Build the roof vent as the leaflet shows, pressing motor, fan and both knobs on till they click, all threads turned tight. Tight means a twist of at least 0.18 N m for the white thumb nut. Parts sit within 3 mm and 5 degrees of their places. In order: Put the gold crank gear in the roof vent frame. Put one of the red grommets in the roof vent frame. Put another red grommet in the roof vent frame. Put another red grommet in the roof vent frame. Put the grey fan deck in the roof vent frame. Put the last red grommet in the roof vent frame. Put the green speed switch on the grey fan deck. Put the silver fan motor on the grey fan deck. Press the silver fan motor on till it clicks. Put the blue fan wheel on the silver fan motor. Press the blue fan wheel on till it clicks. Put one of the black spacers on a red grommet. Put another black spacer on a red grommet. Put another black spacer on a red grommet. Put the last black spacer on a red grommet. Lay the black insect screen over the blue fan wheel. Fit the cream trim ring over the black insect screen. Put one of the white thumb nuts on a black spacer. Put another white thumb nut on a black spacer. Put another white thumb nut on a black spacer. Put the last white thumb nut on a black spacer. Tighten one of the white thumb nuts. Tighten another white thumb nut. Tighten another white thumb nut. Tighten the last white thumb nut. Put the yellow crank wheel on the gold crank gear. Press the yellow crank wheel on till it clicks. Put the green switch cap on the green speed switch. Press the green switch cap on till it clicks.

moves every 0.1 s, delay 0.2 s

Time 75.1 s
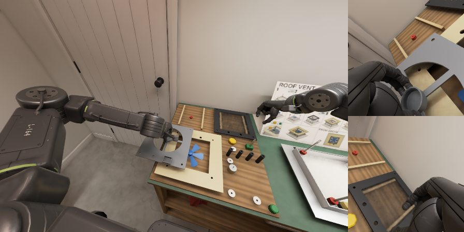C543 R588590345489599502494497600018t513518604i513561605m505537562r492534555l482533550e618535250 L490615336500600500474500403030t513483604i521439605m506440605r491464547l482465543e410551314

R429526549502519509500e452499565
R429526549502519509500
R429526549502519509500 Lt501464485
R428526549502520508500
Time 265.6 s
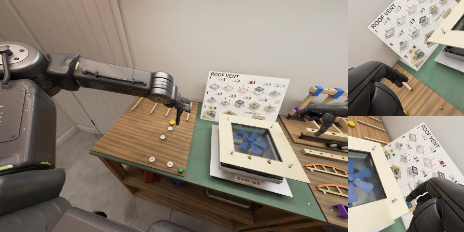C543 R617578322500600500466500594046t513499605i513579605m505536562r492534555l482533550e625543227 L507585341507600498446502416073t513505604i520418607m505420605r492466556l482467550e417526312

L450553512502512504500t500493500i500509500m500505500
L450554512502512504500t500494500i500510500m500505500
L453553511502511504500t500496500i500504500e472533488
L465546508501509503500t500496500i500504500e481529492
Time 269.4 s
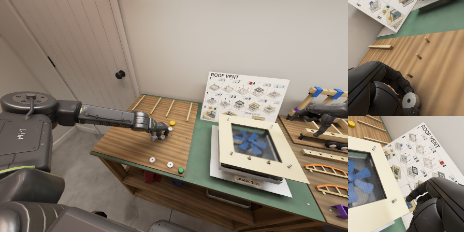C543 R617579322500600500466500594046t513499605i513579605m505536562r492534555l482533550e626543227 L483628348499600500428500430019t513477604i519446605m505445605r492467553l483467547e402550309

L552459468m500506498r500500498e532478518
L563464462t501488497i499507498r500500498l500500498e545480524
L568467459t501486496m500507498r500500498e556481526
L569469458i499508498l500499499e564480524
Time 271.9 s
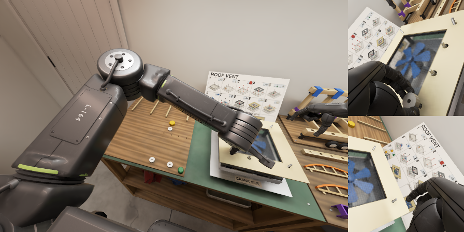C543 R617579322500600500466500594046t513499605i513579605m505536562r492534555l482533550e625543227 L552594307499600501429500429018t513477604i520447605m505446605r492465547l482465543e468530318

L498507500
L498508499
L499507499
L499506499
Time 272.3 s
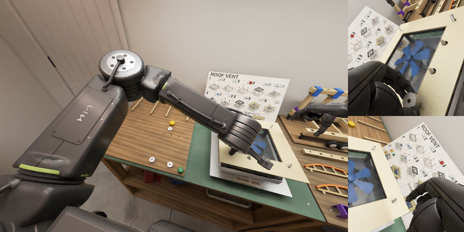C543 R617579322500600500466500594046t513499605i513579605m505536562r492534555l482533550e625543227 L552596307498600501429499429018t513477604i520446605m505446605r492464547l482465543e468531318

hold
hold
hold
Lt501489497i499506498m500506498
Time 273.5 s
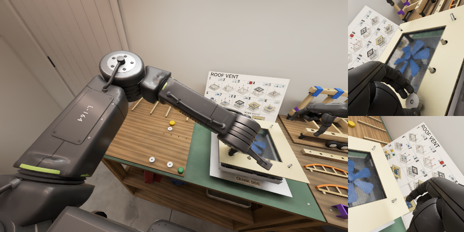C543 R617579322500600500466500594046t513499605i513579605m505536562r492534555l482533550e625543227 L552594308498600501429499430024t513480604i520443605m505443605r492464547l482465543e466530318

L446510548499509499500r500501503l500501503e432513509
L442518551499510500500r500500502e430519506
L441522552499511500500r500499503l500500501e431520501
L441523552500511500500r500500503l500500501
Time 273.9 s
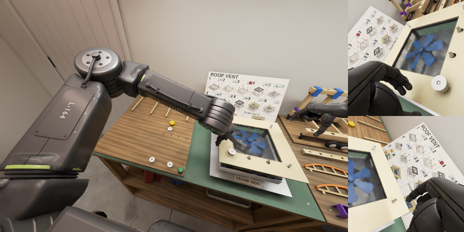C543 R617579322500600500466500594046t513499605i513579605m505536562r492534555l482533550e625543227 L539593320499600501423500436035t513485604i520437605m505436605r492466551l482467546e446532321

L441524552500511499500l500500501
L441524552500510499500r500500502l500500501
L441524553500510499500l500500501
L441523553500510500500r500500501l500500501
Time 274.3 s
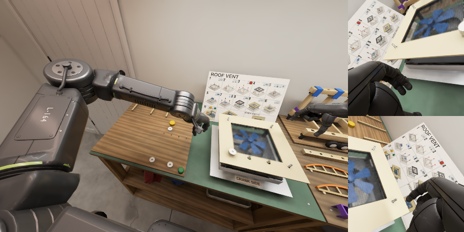C543 R617579322500600500466500594046t513499605i513579605m505536562r492534555l482533550e625543227 L521600336499600500416499446036t513485604i520437605m505436605r492466554l482467548e426539319

L441523553500511500500l501500502e467519489
L445523549501510500500
L451524544501509499500
L464525531501507499500
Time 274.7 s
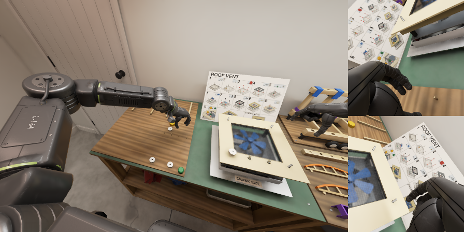C543 R617579322500600500466500594046t513499605i513579605m505536562r492534555l482533550e626543227 L503608353500600499411499455036t513485604i520437605m505436605r492466555l482467549e414545316

L478525518
L489518508
L496510502
hold
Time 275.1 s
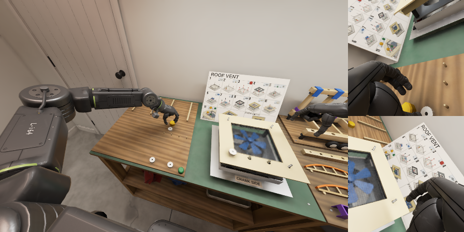C543 R617579322500600500466500594046t513499605i513579605m505536562r492534555l482533550e626543227 L493615362501600499408500461036t513485604i520437605m505436605r492466555l482467550e411551315

hold
hold
L500511499t500499500m500501500
L501523500500500501500i500501500
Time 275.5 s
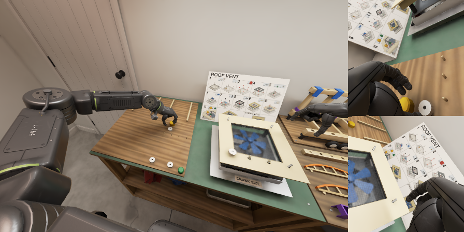C543 R617579322500600500466500594046t513499605i513579605m505536562r492534555l482533550e626543227 L492618363501600500407500462036t513485604i520437605m505436605r492466555l482467550e411552315

L501532500
L500533500e510512505
L499524499e508509504
hold
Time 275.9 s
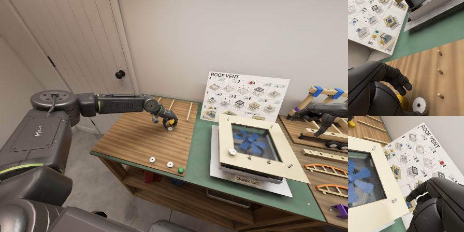C543 R617579322500600500466500594046t513499605i513579605m505536562r492534555l482533550e626543227 L492626363500600499407500462034t513484604i520438605m505437605r492466555l482467550e413556316

hold
hold
hold
Lt499498500i500503500m500503500
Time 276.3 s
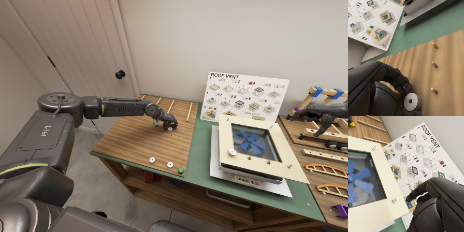C543 R617579322500600500466500594046t513499605i513579605m505536562r492534555l482533550e626543227 L492629363500600500407499462034t513484604i520438605m505437605r492466555l482467550e414557316

L500500500501500499500t499495500i500505500m500505500
L499501499i500505500m500505500
L499501499t500496500i500505500m500505500
L499501499t500496500i500505500m500505500
L499501499t500496500i500505500m500505500
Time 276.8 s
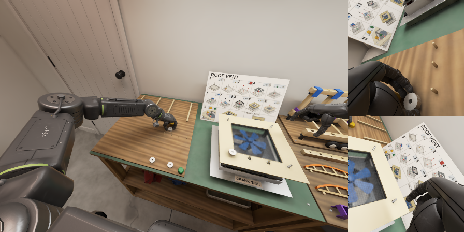C543 R617579322500600500466500594046t513499605i513579605m505536562r492534555l482533550e626543227 L492630363500600500407500462025t512480604i520443605m505442605r492466555l482467550e414557316

L500501499500499500500t500498500i500505500m500505500
Lt500497499i499501499m500502499
Lt501490498i499503499m500503498r500500499l500500499
L499500499t502484496i499505498m500505497r500500497l500500498
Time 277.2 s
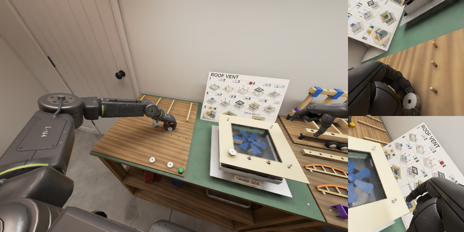C543 R617579322500600500466500594046t513499605i513579605m505536562r492534555l482533550e626543227 L493630363500600500408501462020t512479605i520447606m505446606r492466555l482467550e414557316

L499500499500501500500t502484495i499506498m499506497
L499498499i499508498m499508498l500500498
L499492499t501486496m499508497r500500498l501500498
L501484499500501500500r500500498
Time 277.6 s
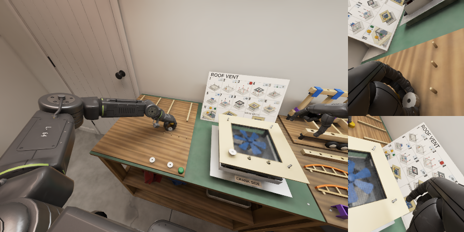C543 R617579322500600500466500594046t513499605i513579605m505536562r492534555l482533550e626543227 L492630363500600500408500462018t513477604i520446605m505446605r492466553l482467548e414558316

L507470498m500508497r500500498l500500498
L517460496
L535456494t501485496r500500498l500500498e519477508
L552458492e535477514
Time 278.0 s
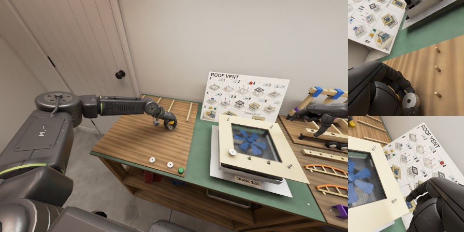C543 R617579322500600500466500594046t513499605i513579605m505536562r492534555l482533550e626543227 L494623363500600500407500463018t513477604i520447605m505446605r492466550l482467546e414555316

L565462490e546478516
L571465489r500499498l500499499e555479516
L573467488e558480513
L574467488
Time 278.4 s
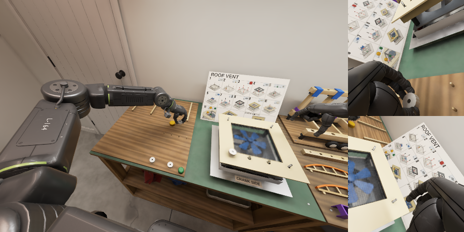C543 R617579322500600500466500594046t513499605i513579605m505536562r492534555l482533550e626543227 L509612361500600500407500463018t513477604i520447605m505446605r492466549l482467544e422549319

L574468488
L574468488501499499500
L574468488t500485496r499499499l500499499e568489498
L573468488e569489493
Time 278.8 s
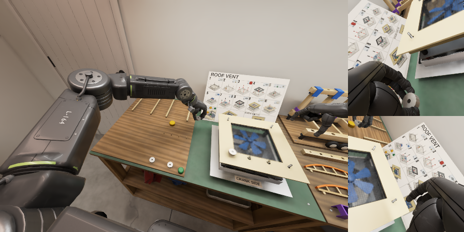C543 R617579322500600500466500594046t513499605i513579605m505536562r492534555l482533550e625543227 L535601357500600500407500463018t513477604i520447605m505446605r492465548l482466543e445542323

L569470489
L562475490
L545490492
L528504495
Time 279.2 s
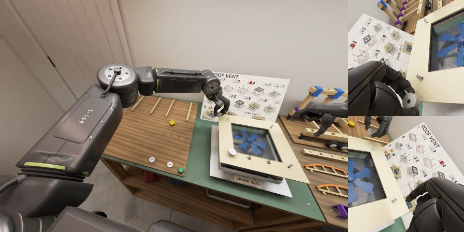C543 R617579322500600500466500594046t513499605i513579605m505536562r492534555l482533550e625543227 L555592355500600500408500462018t512477604i520447605m505446605r491464547l482465543e461539322

L512510497
hold
L500503499
hold
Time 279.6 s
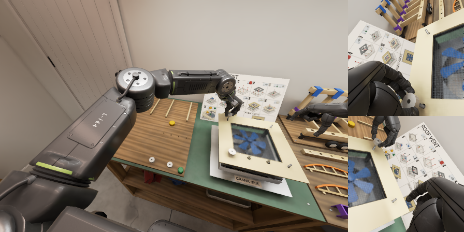C543 R617579322500600500466500594046t513499605i513579605m505536562r492534555l482533550e625543227 L565593353500600500408500462018t512477604i520447605m505446605r491464547l482465543e473541319

hold
hold
L498500499
L497500498
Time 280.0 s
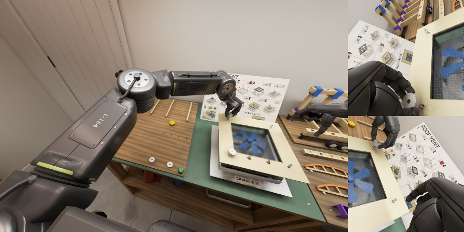C543 R617579322500600500466500594046t513499605i513579605m505536562r492534555l482533550e625543227 L565593353500600501408501462018t512477604i520447605m505446605r491464547l482465543e473542319

L497501497501500501500
L498503497
L498505497t502485496
L499506498
L498507498
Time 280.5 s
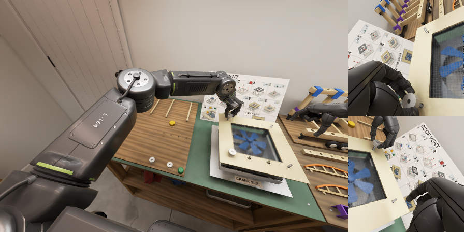C543 R617579322500600500466500594046t513499605i513579605m505536562r492534555l482533550e625543227 L565594353500600501408500462018t512477604i520447605m505446605r491464547l482465543e473541319

L498507499
L498507499
L498506499
hold
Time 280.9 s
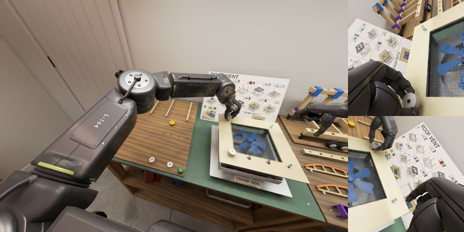C543 R617579322500600500466500594046t513499605i513579605m505536562r492534555l482533550e625543227 L565596353499600501408500462018t512477604i520447605m505446605r491464547l482465543e473543319

hold
hold
hold
L498499498t501493498i499504499m500504499
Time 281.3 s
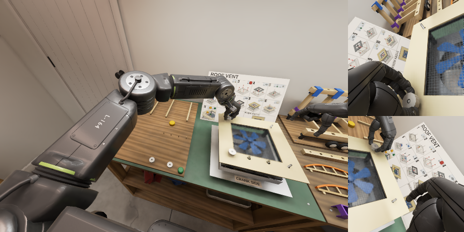C543 R617579322500600500466500594046t513499605i513579605m505536562r492534555l482533550e625543227 L565598353499600501408500462020t512478604i520446606m505445606r491464547l482465543e473543319

Lt500501500i500501500m500501500
L498498498i500499500m500499500
L498496499t500502500i500498500m500499500
L496486498t500502500i500498500m500498500
L491476498500499500500t500503500i500497500m500498500e494485499
L474470496500497499500t500507500i500492499m500492499r500500502l500501503
L454471494500494499500t501505500m500493499r500501503
L433478493500492500500r500502506l501502505
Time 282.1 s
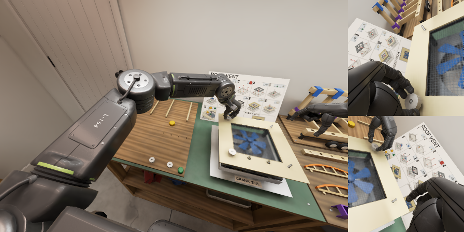C543 R617579322500600500466500594046t513499605i513579605m505536562r492534555l482533550e625543227 L563593352499600501408500461025t512480604i520443606m505442606r491464547l482465543e470539319

L420487491499491500500m500499500l500501503e425472501
L413493490499491500500r500500503l500500502
L411497489499490500500r500500503l500500501
L410498488499490500500r500500502l501500501e419489485
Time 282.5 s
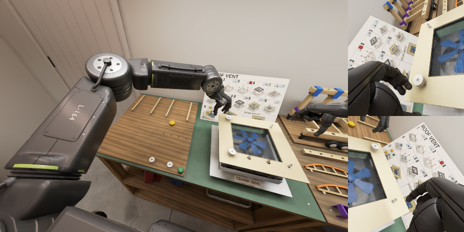C543 R617579322500600500466500594046t513499605i513579605m505536562r492534555l482533550e625543227 L544587351500600502411501454036t513485604i520436605m505436605r491466553l482467547e448530320

L410499488499490501500e420494479
L410499488499490501500r500500501l500500501e421501474
L410499489499490501500l500500501e421507468
L410499489499490500500e422514462
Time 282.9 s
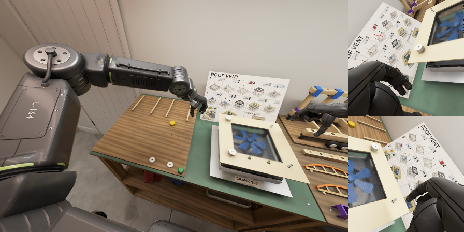C543 R617579322500600500466500594046t513499605i513579605m505536562r492534555l482533550e625543227 L521586348501600502416501446036t513485604i520436605m505436605r491466555l482467548e429527317

L410498489499490500500e425519456
L410498488499490500500
L411499488499490501500
L411499489499490501500
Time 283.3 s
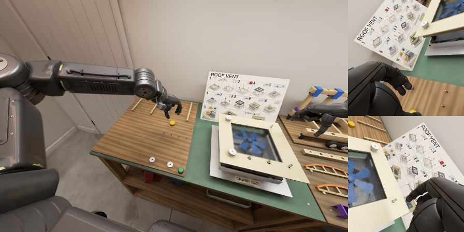C543 R617579322500600500466500594046t513499605i513579605m505536562r492534555l482533550e626543227 L493586345501600502422502437036t513485604i520436605m505436605r491466555l482467549e404530306

L411499489499490501500
L411499489499490501500
L411499489499490501500
L411499489499490501500
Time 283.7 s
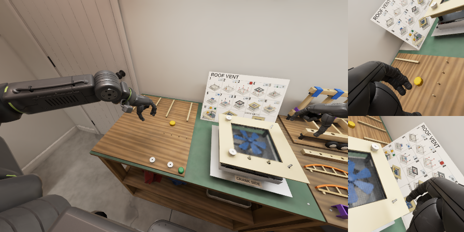C543 R617579322500600500466500594046t513499605i513579605m505536562r492534555l482533550e626543227 L466586342501600501429501429036t513485604i520436605m505436605r491466555l482467549e384542288

L410499489499490501500e484552443
L410499489499490501500e489543445
L411500489499490500500e494529451
L415500489499491500500e495513453
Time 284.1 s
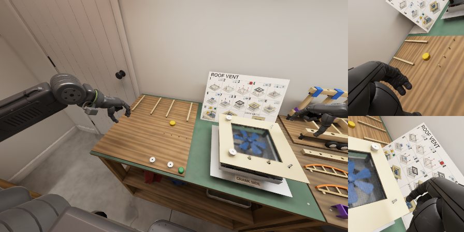C543 R618579322500600500466500594046t513499605i513579605m505536562r492534555l482533550e626543227 L439585339501600501437501422036t513485604i520436605m505436605r491466555l482467549e374558268

L419499489499491501500e496501458
L432498491499492501500e497493468
L447498493e498491478
L467499495500496501500e499492487
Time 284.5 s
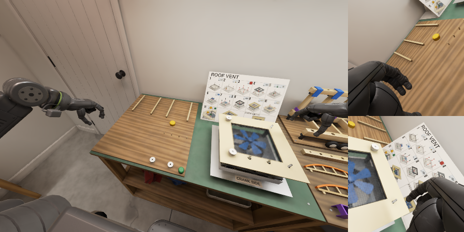C543 R618579323500600500466500594046t513499605i513579605m505536562r492534555l482533550e626543228 L410585336502600500446501416036t513485604i520436605m505436605r491466555l482467549e373565250

L482499497
L493500498500499501500
hold
hold
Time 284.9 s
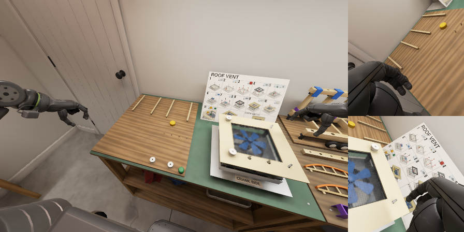C543 R618579323500600500466500594046t513499605i513579605m505536562r492534555l482533550e626543228 L400585335501600500450501413036t513485604i520436605m505436605r491466555l482467549e372564247

hold
B500497500
B500490500
B500478500
B500466500
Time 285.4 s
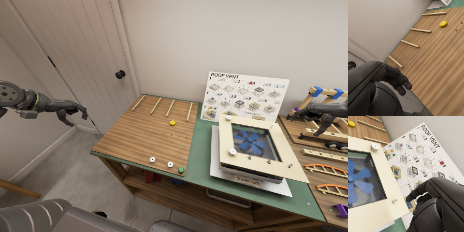C543 R618579323500600500466500594046t513499605i513579605m505536562r492534555l482533550e626543228 L399585335501600500450500413036t513485604i520436605m505436605r491466555l482467549e372563247

B500455500
B500446500
B500440500
B500435500
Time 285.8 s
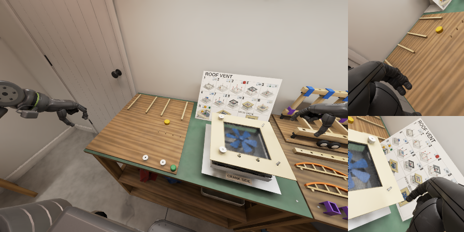C543 R618579322500600500466500594046t513499605i513579605m505536562r492534555l482533550e627543227 L400585335501600500450500413036t513485604i520436605m505436605r491466555l482467549e373563246

B500433500
B500432500
B499434500
B499438499
